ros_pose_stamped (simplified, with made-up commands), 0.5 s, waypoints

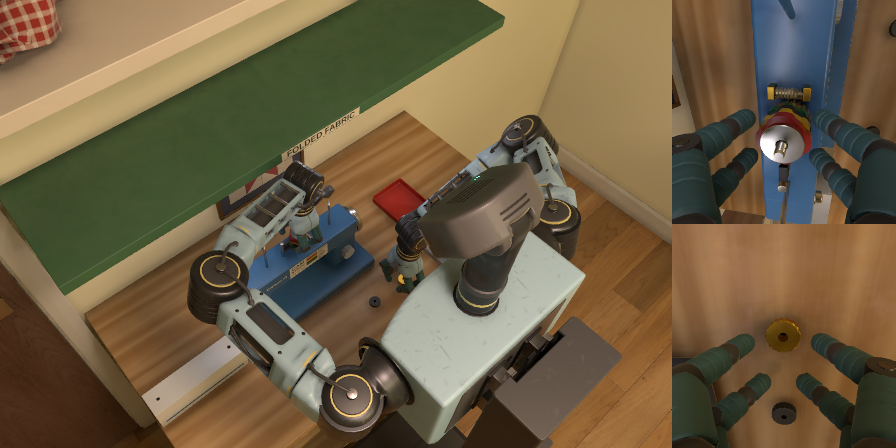R 338 -181 31, 6 3 -100, -100 1 -6, 44, tips 19 -31 131, 19 29 131, -19 18 129, -19 -19 129. L 504 5 221, 15 0 -99, -99 1 -15, 45, tips 19 30 131, 19 -30 131, -19 -30 131, -19 30 131. Base. Camera -141 444 1349, 44 -38 -81, -65 -76 0
right_pose: {position: {x: 0.3383, y: -0.1808, z: 0.0308}, orientation: {x: -0.705, y: 0.708, z: -0.008, w: 0.032}}
right_gripper: {position: 0.0439}
right_thumb: {thumb_x: 0.0186, thumb_y: -0.0308, thumb_z: 0.1313}
right_index: {index_x: 0.0186, index_y: 0.0293, index_z: 0.1311}
right_middle: {middle_x: -0.0186, middle_y: 0.0180, middle_z: 0.1286}
right_ring: {ring_x: -0.0186, ring_y: -0.0192, ring_z: 0.1290}
left_pose: {position: {x: 0.5039, y: 0.0054, z: 0.2206}, orientation: {x: -0.703, y: 0.707, z: -0.053, w: 0.055}}
left_gripper: {position: 0.0445}
left_thumb: {thumb_x: 0.0189, thumb_y: 0.0303, thumb_z: 0.1312}
left_index: {index_x: 0.0186, index_y: -0.0304, index_z: 0.1311}
left_middle: {middle_x: -0.0186, middle_y: -0.0305, middle_z: 0.1310}
left_ring: {ring_x: -0.0186, ring_y: 0.0304, ring_z: 0.1311}
base: {forward: 0.0000, left: 0.0000, turn_left: 0.000}

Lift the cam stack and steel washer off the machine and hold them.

right_pose: {position: {x: 0.3383, y: -0.1806, z: 0.0651}, orientation: {x: -0.706, y: 0.708, z: -0.008, w: 0.032}}
right_gripper: {position: 0.0528}
right_thumb: {thumb_x: 0.0186, thumb_y: -0.0344, thumb_z: 0.1313}
right_index: {index_x: 0.0186, index_y: 0.0349, index_z: 0.1310}
right_middle: {middle_x: -0.0186, middle_y: 0.0341, middle_z: 0.1307}
right_ring: {ring_x: -0.0186, ring_y: -0.0332, ring_z: 0.1310}
left_pose: {position: {x: 0.5034, y: 0.0056, z: 0.2015}, orientation: {x: -0.705, y: 0.708, z: -0.032, w: 0.030}}
left_gripper: {position: 0.0450}
left_thumb: {thumb_x: 0.0189, thumb_y: 0.0303, thumb_z: 0.1317}
left_index: {index_x: 0.0186, index_y: -0.0310, index_z: 0.1314}
left_middle: {middle_x: -0.0186, middle_y: -0.0308, middle_z: 0.1315}
left_ring: {ring_x: -0.0186, ring_y: 0.0309, ring_z: 0.1314}
base: {forward: 0.0000, left: 0.0001, turn_left: 0.000}
